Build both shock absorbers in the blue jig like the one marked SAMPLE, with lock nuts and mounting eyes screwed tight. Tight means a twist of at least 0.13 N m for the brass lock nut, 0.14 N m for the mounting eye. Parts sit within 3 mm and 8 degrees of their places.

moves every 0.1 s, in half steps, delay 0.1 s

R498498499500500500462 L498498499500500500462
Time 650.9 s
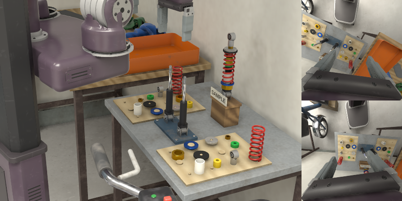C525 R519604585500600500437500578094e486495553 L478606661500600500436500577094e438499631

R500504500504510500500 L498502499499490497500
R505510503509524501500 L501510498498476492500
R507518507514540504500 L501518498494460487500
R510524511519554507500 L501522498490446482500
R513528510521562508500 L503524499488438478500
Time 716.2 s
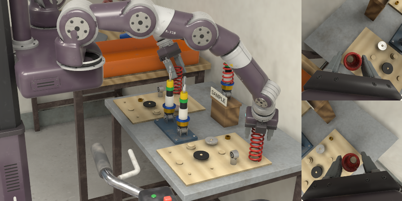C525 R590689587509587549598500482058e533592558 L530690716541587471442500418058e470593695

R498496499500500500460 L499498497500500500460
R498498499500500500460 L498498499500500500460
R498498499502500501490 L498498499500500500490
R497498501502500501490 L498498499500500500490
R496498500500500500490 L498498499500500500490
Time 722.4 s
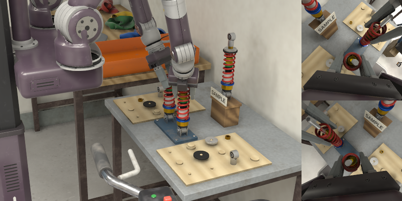C525 R532671624509587549598500482047e504556584 L520672648541586471442500419048e469558657

R498498499501500498511 L498500499500500500510
hold
hold
hold
hold
R495496473 L478496514
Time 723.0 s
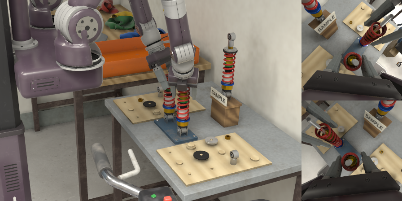C525 R532671624509587549598500482058e504556584 L520672648541587471442500419058e469558657

R492496446500500500506 L455496532500500500506
R493500418 L437498552
R500508403500498500500 L430506567502502501500
R522524404500494500500e548518438 L444524580e481502531
R542544413499490502500e537516466 L460546587502504501500e497538575
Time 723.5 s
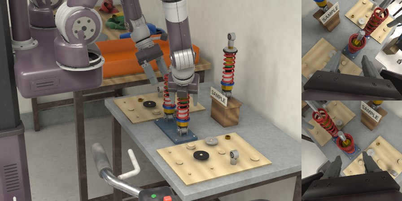C525 R532672604508586550599500484064e509556570 L505673663540587471441500419064e462558667

R554560426497488501500e563558448 L478562587500506500500e507558580
R555572437500486500500 L484574578500506500500
R541582453500486500500 L490582561502506501500
R526588466498488499500 L491586540502506501500
R514574480498492499500 L495572522502504501500
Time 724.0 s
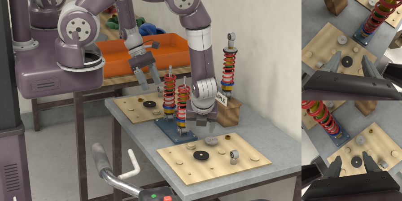C525 R544692589501586550600501496064e523576559 L502693680538586467436499423064e463577684

R504552491499494497500 L496552509503502499500
R499526497 L497526503503502499500
R498508499 L498508499
hold
hold
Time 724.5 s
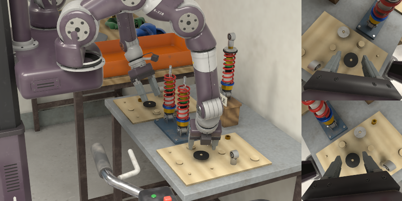C525 R545699588501587550600500499064e524583558 L501701681538587467435500424064e464584686

hold
hold
R497510501 L496510498
R495522502 L495520498
R497528501 L496526498
R498526499 L498528499
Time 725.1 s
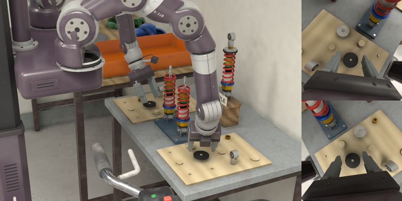C525 R545703589500587550600500499064e524587559 L501704681538587467435500424064e464588686

R498520499 L500522500
R498512499 L500510500
L498502499
hold
hold
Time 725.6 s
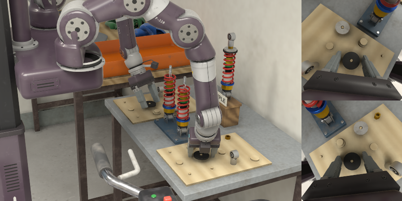C525 R545706588501587550600500499064e524590559 L501708681538587467435500424064e464591686

R498498499500500500460 L500498500500500500460
R498498499500500500460 L500498500500500500460
R498498499500500500460 L498498499500500500460
R498498499500500500490 L498498499500500500490
R498498499500500500490 L498498499500500500490
R497498501500500500490 L498498499501500498490
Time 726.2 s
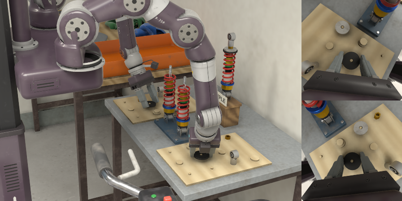C525 R545706588500587550600500499051e524590559 L501708681538587467435500424051e464591686

hold
R498498499
hold
hold
hold
R497482501 L499482497
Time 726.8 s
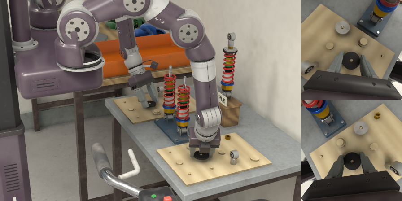C525 R544706588500587550600500499051e524590559 L501708681538587468435500424051e464591686

R495462506 L501460492
R488438521 L505438478
R481422533 L512424464
R477410542 L517410453
R475406546 L517406448
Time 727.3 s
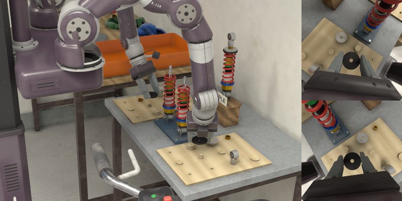C525 R541690595501587549600500498051e521574564 L504691675538587469435501424051e465575680

R473400549 L520402447497500501500
R471402549 L519402449
R472402547 L519402449
R474402548 L518400447
R474404548 L517404448
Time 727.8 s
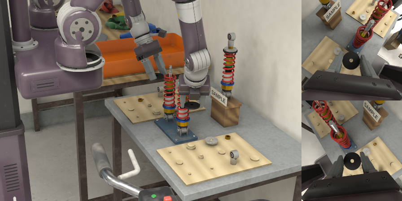C525 R534662608501587549600499498051e510550572 L509663661538587469436501423051e463551667

R476410544 L517410453
R480428535 L513430462497502501500
R485452524 L508452473
R492474514 L506474487
L502490496
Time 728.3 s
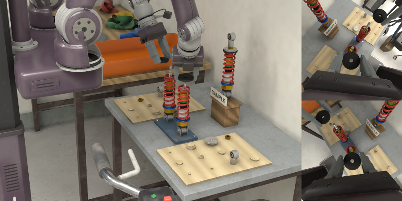C525 R531648615501587550600500499051e502537575 L512650654538587468435500424051e460538659

hold
hold
hold
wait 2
R499498522 L516500483
R498500543 L531500470
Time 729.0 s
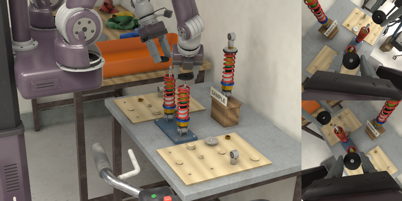C525 R531648616501587550600500499051e502537576 L513650653538587468435500424051e461538659

R499502546 L536502470
R500504535 L527502475
R500504520 L516504485
R498508505 L502508495
R496510498 L498510499
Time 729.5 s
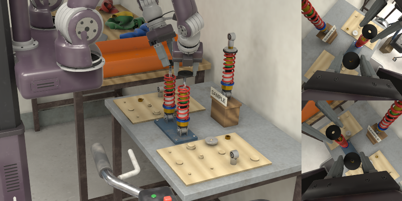C525 R531650625501587550600500499051e502539581 L520651648538587468435500424051e465541656

R498512499 L498512499
R498520499 L498520499
R498528499 L498528499
R498530499 L498530499
R498530499 L498530499
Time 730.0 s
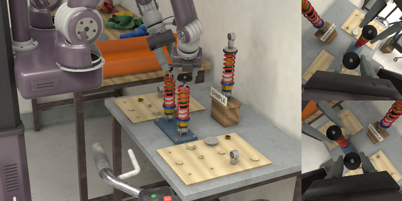C525 R531656625500587550600500499051e504544582 L520657648538587468435500424051e467546656

R498522499 L498522499501500498500
R496514498 L498514499
R498506499 L498506499
hold
hold
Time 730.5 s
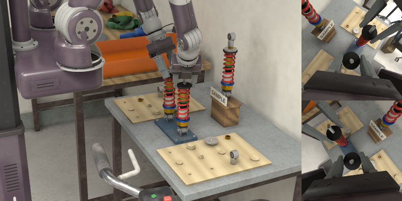C525 R531660625501587550600500499051e505548582 L520662648538587468435500424051e468549657

hold
R498498499500500500515 L498498499500500500514
R498498499500500500513
hold
hold
hold
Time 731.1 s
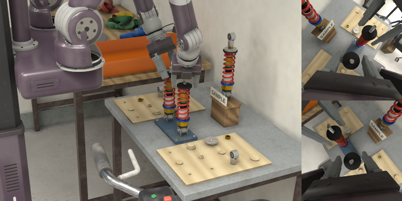C525 R531660625501587550600500499064e505548582 L520662648538587468435500424065e468549657

hold
R497496477 L481496513
R499496453 L464496530
R503500431 L450502548
R511512422500500500493 L447514559500498500492
R527540440 L473538560500494500500
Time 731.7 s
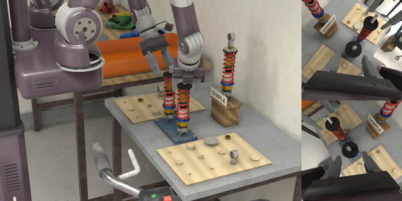C525 R533662610501586550600500499056e507547574 L510663659539586468436500423056e463549663

R542566471 L505564551500490500500
R551580495 L530580540499490502500
R551582508 L540584533502488501500
R548582511 L541582530503488499500
R547582513 L541580530501488498500
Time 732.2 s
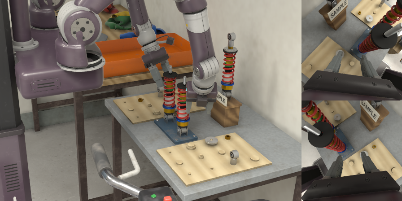C525 R545681610499587550600501499057e519567574 L518683668541587471442499418057e470568671

R547578513 L542578528501488498500
R544572514 L539572526503490499500
R533554510 L530554520503492499500
R522536505 L520536514501494498500
R512516503 L508516506
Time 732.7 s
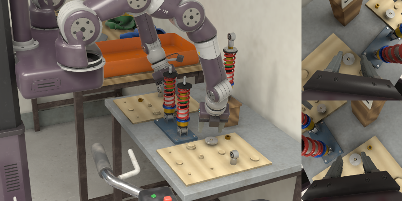C525 R555699612500587550600501499057e525586575 L527700674543586474449499414057e476586674

R504504502501500498500 L502504501
hold
hold
hold
hold
R498510499 L497510501
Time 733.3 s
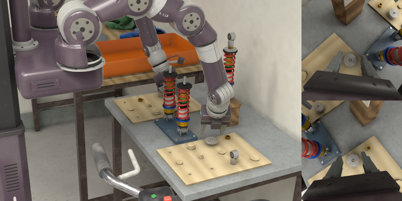C525 R556699612500587550600500499057e525587575 L527700674543586474449500414057e476587674

R500522500 L497520503
R500526500 L497524501
R498522499 L500520500
R499514497 L500516500
R498508499 L498510499
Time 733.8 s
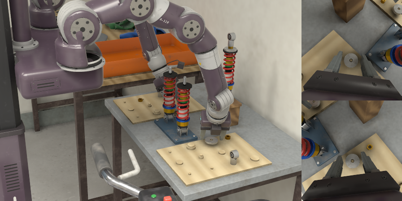C525 R556705612500587550600500499057e525593575 L527706674543586474449500414057e476593674

hold
hold
hold
R498498499501500498460 L498498499500498500460
R498498499501500498460 L498498499500498500460
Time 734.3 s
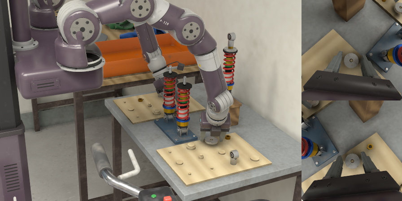C525 R556705613500586550600500499055e525594575 L527707674543586474449500414042e476593674

R498498499500500500460 L498498499500500500460
R498498499500500500490 L498498499500500500490
R498498499500500500490 L498498499500500500490
R498498499500500500490 L498498499500500500490
hold
hold
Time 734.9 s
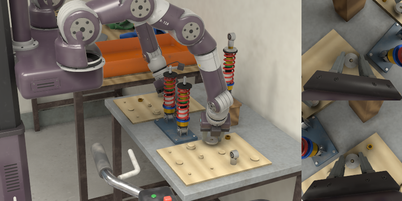C525 R556705612500586550600500499044e525594575 L527707674543587475450500414042e476593674

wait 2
R499482497 L496482500
R496464494 L491464500500502500500
R491444481 L480446506500504500500
R485432469 L467432509500506500500
R482420461 L459420512500506500500
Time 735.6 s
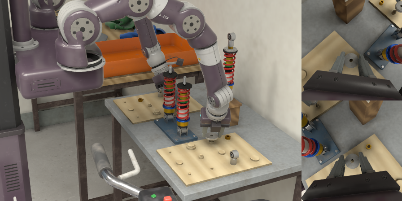C525 R555697610501586550600499499044e525583573 L524699675543586474448500414042e473583676

R479412460 L456412511499508502500
R475408467 L458408501499508502500
R469406481 L464406488499510502500
R460408501 L473410468499510502500
R452412518 L482412452499510502500
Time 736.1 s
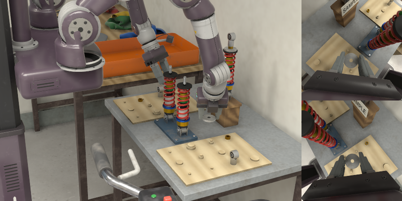C525 R548671603501586550600499499044e518559568 L514673674541587472442501418042e466559674

R448420531 L491420439500510500500
R446422541 L497422430498508499500
R444428545 L499428429497508501500
R450434543 L499432434497508501500
R461450533 L499450449
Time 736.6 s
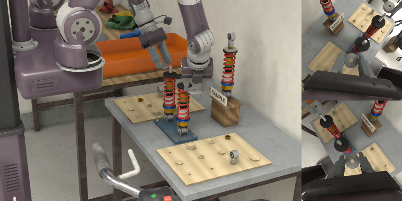C525 R536653612501587550600499499044e504540573 L513655659539587469437501422042e461541662

R472464523 L500464465498504499500
R485480513 L500480480500504500500
hold
hold
hold
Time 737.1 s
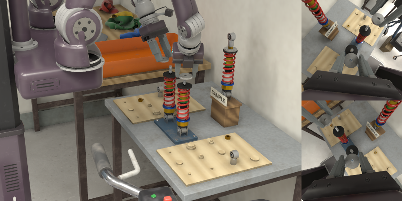C525 R531647616500586550600500499044e501537575 L513649653538587468435500424042e460537659

hold
hold
hold
hold
R498500519 L513500486
R498500539 L528500473
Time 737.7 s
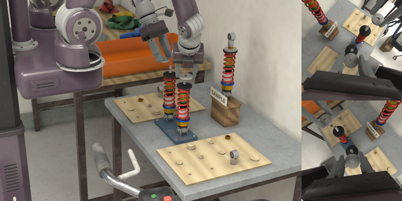C525 R531647618500586550600500499044e501537575 L514649652538587468435500424042e460538658

R498502543 L530502472
R499502532 L525502478498500499500
R497504516 L513506486
R498508505 L502506495
R497510501500500500500 L498510499
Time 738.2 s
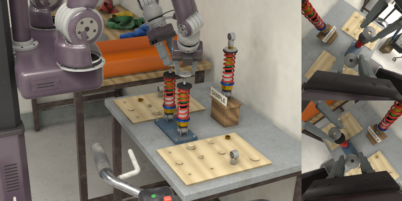C525 R531649625500587550600500499044e501539580 L520651648538587467435500424042e464540656

R498512499 L497512501
R498518499 L498518499
R498524499 L498522499
R499524497 L498524499
R499522497 L498524499
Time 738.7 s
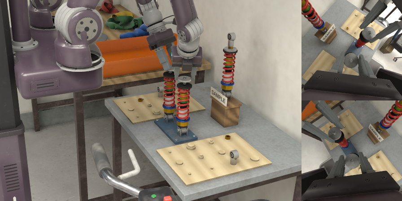C525 R531655625500587550600500499044e503543581 L520656648538587467435500424042e466544656

R496518498 L498518499
R498512499 L497512501
R498504499
L498500499
hold
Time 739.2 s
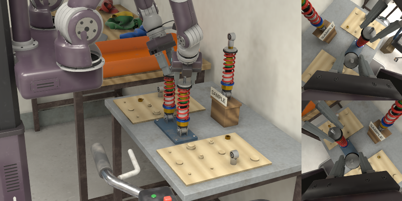C525 R531658625500587550600500499044e504546582 L520659648538587467435500424042e467547657

hold
hold
R498498499500500500515 L498498499500500500515
R498498499500500500513
hold
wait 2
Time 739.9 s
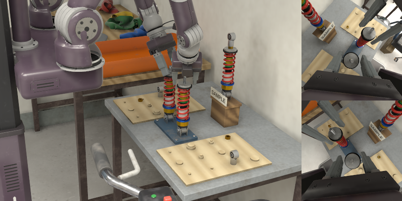C525 R531658625500587550600500499057e504546582 L520659648538587467435500424057e467547657

hold
R498496475 L481496513
R499496449500500500473 L462496531503502499473
R508502425497498497500 L449504549507510499500
R521514415492492494500 L441518563516522499500
R543540434484484493500 L445538572527540499500
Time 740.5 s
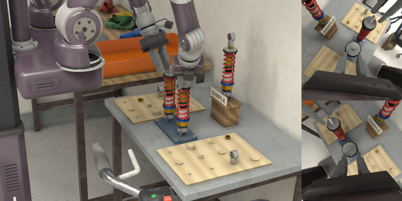C525 R533659611501588548600498502030e506545574 L510660657536588469429505429030e462546662

R565562464478478490500 L453556573535556500500
R576576488475476488500 L461566577539562502500
R574578501475474488500 L462568575536564503500
R569576512475472488500 L460570570535566505500
R566574519474472490500 L459572567534568507500
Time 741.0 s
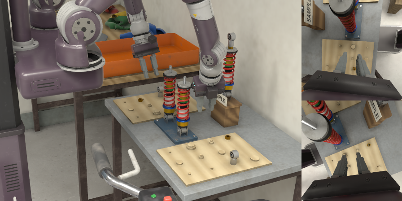C525 R552678607499596529596493526030e521562579 L499677677521596481403517482030e464557673

R562574528474472490500 L461574561531570510500
R561576534474470490500 L465580559528570511500
R557572539475472493500 L469580554525566512500
R552568539476474494500 L470576546523562513500
R539552531483480494500 L478558534517550510500
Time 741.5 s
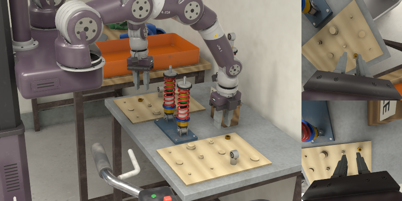C525 R568697616498600505586499551030e524591591 L491698691504600495411506545030e471573681

R526534521489486495500 L486538522512534508500
R513516510 L491518511506516505500
R501504503499498497500
hold
hold
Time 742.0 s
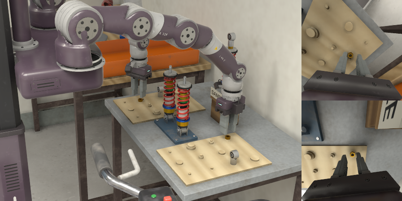C525 R571702619500600500582500557030e522603593 L489703694500600499419500558030e473578683

hold
hold
R498498499
hold
L499498497
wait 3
R501510498500502500500 L503510499503506499500
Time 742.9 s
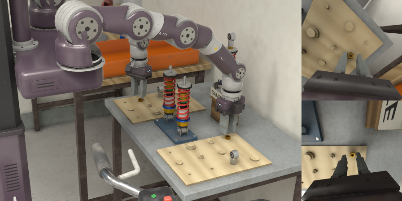C525 R571702619500600500582500557030e522603593 L489703694500600499418500558030e473578682

R503520497 L503520497503508499500
R503526497 L503524497500506500500
R501524498 L501522498
R496516498 L498516499
R496508498 L498510499
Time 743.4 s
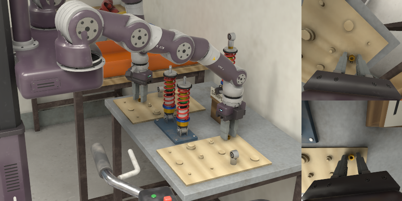C525 R572708619500600500583500556030e519616591 L490710694500600500421500561030e474584682

R496502498 L498504499
hold
hold
R497498497500500500470 L498500499500500500470
hold
hold
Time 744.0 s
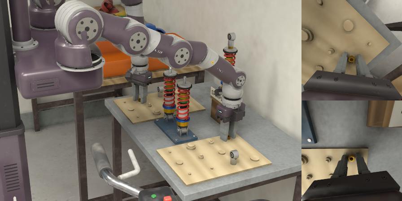C525 R572709619500600500583500556016e519618590 L489710694500600500421500561016e474585682

hold
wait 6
R495480496 L502484496501498498500
R492460488 L503466493501494498500
R485438471 L512446479500486500500
R473428453 L519434463499476502500
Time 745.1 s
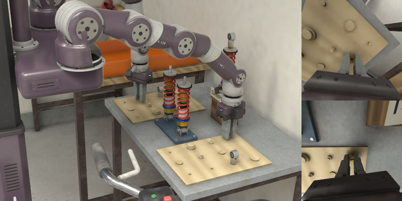C525 R572704617500600500583500556016e523600592 L490705693500600500419500559016e474578681

R468418439 L526420452499466502500
R466414434 L529414450500462500500
R466412434 L530414448500462500500
R465412436 L530414448498462499500
R465414436 L530414448497462501500
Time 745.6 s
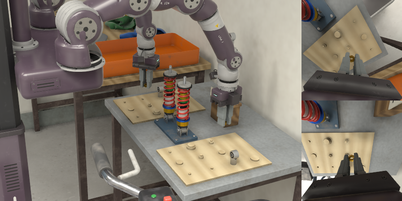C525 R563682602501600501583499556016e523567584 L498684681500600501405500531016e476559668

R467412437 L530412448497462501500
R468412435 L530412448498462499500
R468412435 L530412448498460499500
R467416437 L531416446497460501500
R469422442 L532420444497460501500
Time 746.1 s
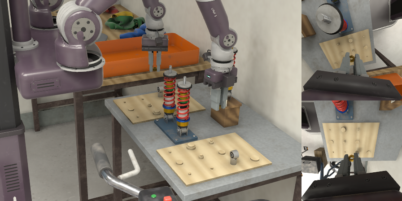C525 R554660585501600501583499556016e515543573 L506662668500600501400500495016e472542656

R477438454 L539434439499460502500
R485456469 L541454435499464502500
R494476484 L537474442498472499500
R498492495 L525488459498480499500
L512496479
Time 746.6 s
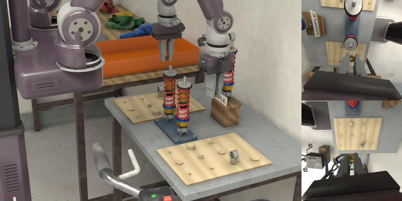C525 R549648576500600500583500556016e509534568 L516649652500600501406500465016e472538646

hold
L497498501
hold
hold
hold
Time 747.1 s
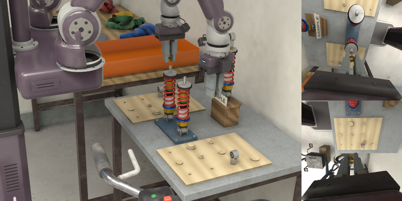C525 R550648576500600500583500556016e509534568 L517649651499600500407500462016e472538646

hold
hold
hold
R497498503 L497500503
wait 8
L505504489
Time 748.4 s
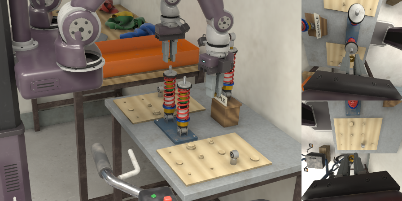C525 R549648576500600500583500556016e509535568 L517649651499600500407500462016e472538646

L512508479501498498500
R500498500 L507510484
L501508494
L497508501
L497508501
